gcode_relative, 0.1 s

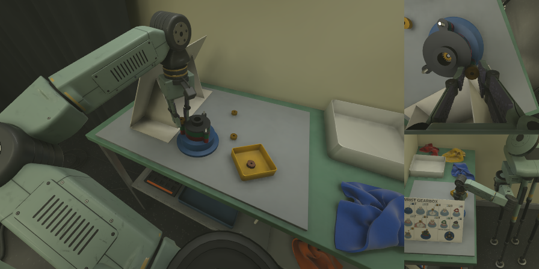R 602 217 128, 0 0 -100, -78 63 0, 25. Base. Head 18 45. Camera 233 25 460, 67 22 -71, 31 -95 0

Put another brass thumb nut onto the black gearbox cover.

G91 G1 X0.0 Y0.0 Z0.0 A0.0 B0.0 C-12.7 S20.7
